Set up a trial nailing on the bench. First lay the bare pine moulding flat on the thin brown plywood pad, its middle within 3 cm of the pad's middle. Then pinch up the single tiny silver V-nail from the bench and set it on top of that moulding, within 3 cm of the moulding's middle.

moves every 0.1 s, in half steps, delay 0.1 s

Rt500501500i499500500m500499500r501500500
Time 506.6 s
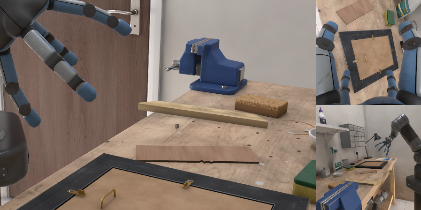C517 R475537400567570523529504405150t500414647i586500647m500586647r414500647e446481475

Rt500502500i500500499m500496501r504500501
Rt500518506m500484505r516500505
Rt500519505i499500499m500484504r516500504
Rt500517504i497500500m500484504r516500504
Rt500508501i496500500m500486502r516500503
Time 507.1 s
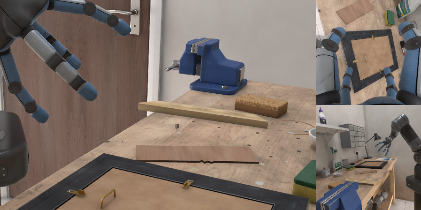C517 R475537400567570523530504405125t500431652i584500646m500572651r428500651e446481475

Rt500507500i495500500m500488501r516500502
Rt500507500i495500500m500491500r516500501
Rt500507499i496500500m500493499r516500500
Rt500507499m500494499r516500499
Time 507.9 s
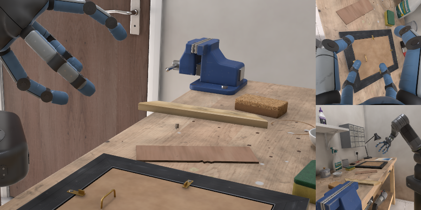C517 R475537400567570523530504405086t500450650i577500646m500552651r465500651e446481475

Rt500507497m500495498r515500495
R513504507501500496500m500495498r515500494
R533510518503498488500m500495498r514500494
R560518533507496477500m500496498r514500493
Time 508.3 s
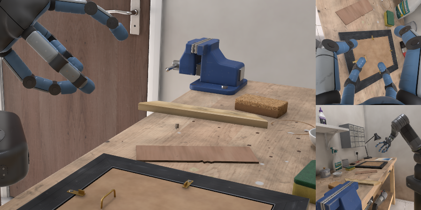C517 R477537401568569524530503405071t500458646i577500646m500545648r482500645e446481475

R584524544510496467500r513500492
R600530554513494462500r513500492
R606532558514494460500r512500491e501500504
R608532558514494458500r512500491e511506496
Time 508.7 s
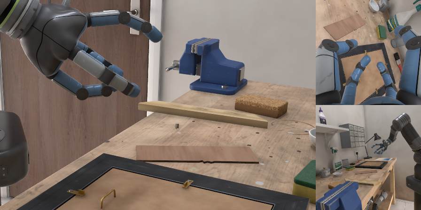C517 R492541409579553530534503406067t500458646i577500646m500541647r498500637e445480477

R608532558512496458500r511500490e520514494
R607532560512496460500r511500490e526518494
R604530564511498462500r510500489e529522499
R600524573510502465500r509500489e523516514
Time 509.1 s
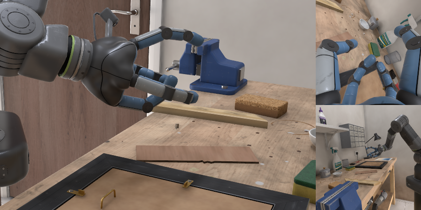C517 R512546420589529536538502407067t500458646i577500646m500541647r511500625e448482476

R593518584509508471500r509500488e509508531
R584510596505516479500r507500489e483490554
R574502606503524486500r504500491e451472567
R556492610501530494500r502500493
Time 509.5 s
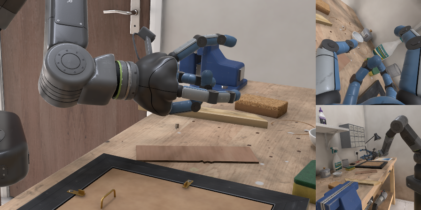C517 R529548435594511532532500405067t500459646i577500646m500541647r521500612e450484481

R539486606501532502500r501500494e377438533
R526482599501532506500r500500494e355434486
R517484592500532510500r500500495e355442452
R512488589499530514500r500500495
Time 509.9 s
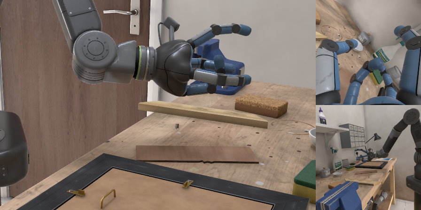C517 R537546453599511513513500401067t500459646i577500646m500542647r522500604e431474488

R507494586500528516500r500500495
R503500577500524518500r500500495
R500506572502522519500r499500495
R499508567502522519500r499500495
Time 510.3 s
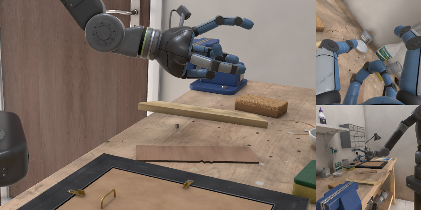C517 R538545468598521496496500400067t500459646i577500646m500542647r522500598e413468479

R496514569502520519500
R493522566503520521500
R486530567502520525500
R480542567505518530500
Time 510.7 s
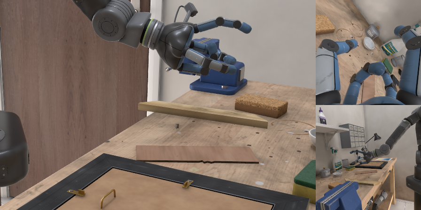C517 R538548480593533485483501401067t500459646i577500646m500542647r521500594e410468478

R474552568507516532500
R471560561509514533500
R470562559509512533500
R471564555509512533500
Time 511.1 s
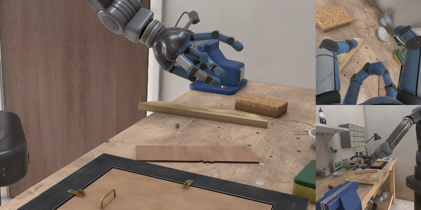C517 R533558492583551478474501404067t500459646i577500646m500542647r521500594e412469484

R471560553507512530500
R475550544507510524500
R481536530506506518500
R490520514504504511500
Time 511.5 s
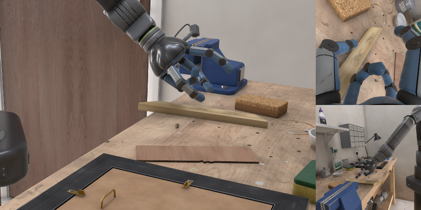C517 R528569501571565475467500405067t500459646i577500646m500541647r521500594e415470492

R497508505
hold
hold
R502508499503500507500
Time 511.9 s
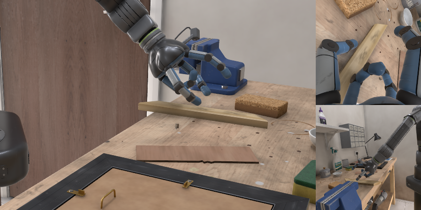C517 R527570503569568475466500406067t500459646i577500646m500541647r521500594e416471494

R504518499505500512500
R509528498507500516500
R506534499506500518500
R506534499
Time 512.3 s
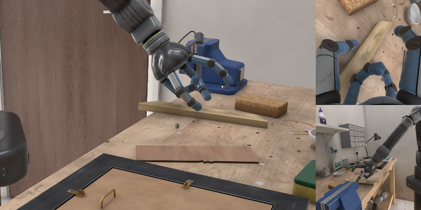C517 R527574502564574477466500406067t500459646i577500646m500541647r521500594e418471495

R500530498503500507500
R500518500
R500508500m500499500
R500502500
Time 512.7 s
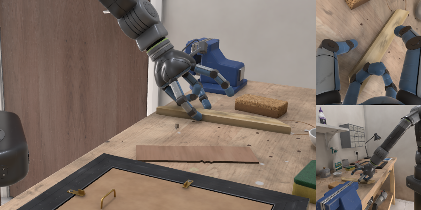C517 R528579502560577478466500406067t500459646i577500646m500542647r521500594e421473498

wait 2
R510496486r499500500
R521494474500502500500
R539494464
R549498468
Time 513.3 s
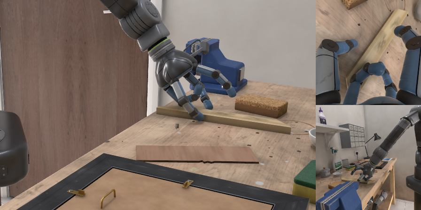C517 R529578500560577478466500406067t500459646i577500646m500541647r520500594e422473497

R547504474
R537506484r501500500
R520506492
R509502496
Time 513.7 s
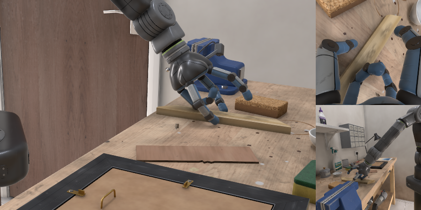C517 R537579495560577478465500406067t500459646i577500646m500541647r520500594e428475498

hold
Rr500500501
Rr499500501
Rt500509500m500491500
Rt500514501m500492501
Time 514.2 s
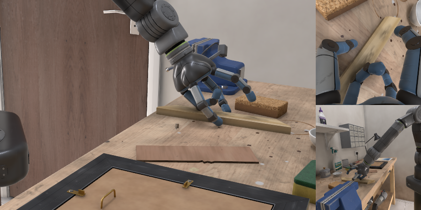C517 R538579495560577478465500406066t500459646i577500646m500541647r521500594e429475499

Rt500514500m500492501r498501501
Rt500509500m500491500
Rm500492499r498501502
Rt500504499r499500502
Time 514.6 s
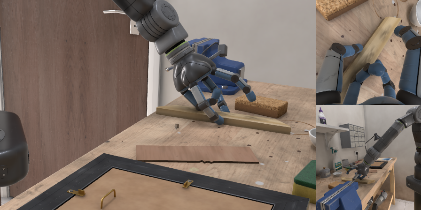C517 R538579495560577478465500406042t500473647i577500646m500530647r520501594e429475499

Rt500505499m500496499r500499503
Rt500507498m500494499r500498503
Rt500507498m500491498
Rt500508497m500490498r501498501
Rm499489497r501499499
hold
Rt500501499m500497498r499502497
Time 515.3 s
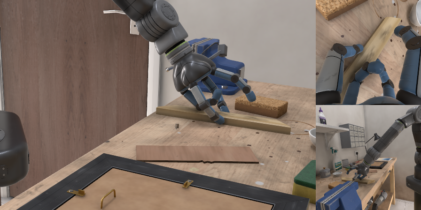C517 R538579495560577478465500406037t500474647i577500646m500527648r521499596e428475498

Rm500496497r499502498
R500498500t500502498m499495497
R500488500t500504498m499493497r500500501
R500472500t500506498m499491497r500500502
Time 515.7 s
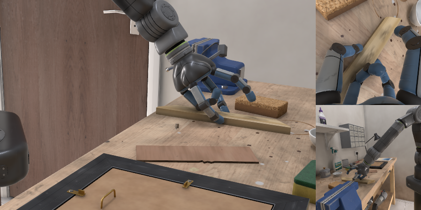C517 R538579495560577478465500406039t500473647i577500646m500527646r521500593e428475499

R502456500t500508498m500490497e479488483
R502448500
R500454500
R500462502t500502499m502497500r500500499
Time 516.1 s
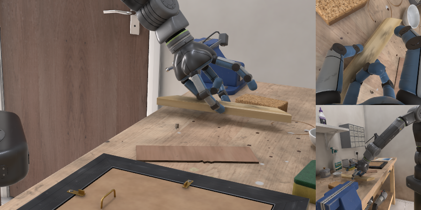C517 R538571495560577478465500406038t500474647i577500646m499527647r521500595e426473496

Rm503496500
R500490500t500503499m504494499
Rt500504499m503491498
Rt500505498m502489496
